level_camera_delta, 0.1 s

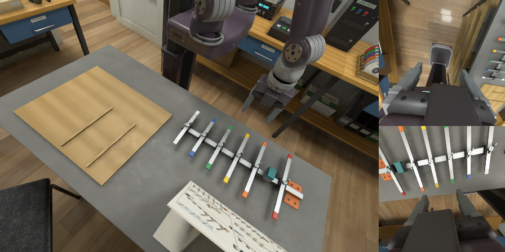R 286 410 361, 1 100 0, -86 1 51, 70. L 478 271 672, 0 100 0, -55 0 -83, 94. Base. Camera 593, 13 81 57, 99 -16 0

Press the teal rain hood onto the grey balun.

done
